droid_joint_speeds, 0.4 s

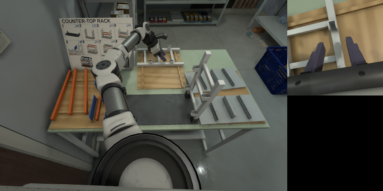R joints -29 80 87 52 65 71 71, 920 -102 889, 4 -60 -80, -100 -5 -1, 42. Torso joints 674. Base. Head 2 56. Camera 241 2 1454, 56 2 -83, 3 -100 0

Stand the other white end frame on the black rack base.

[0.13, -0.14, 0.03, -0.18, 0.03, -0.09, 0.13, 0.62, 0.000, 0.000, 0.000, 0.000, 0.00, 0.00]
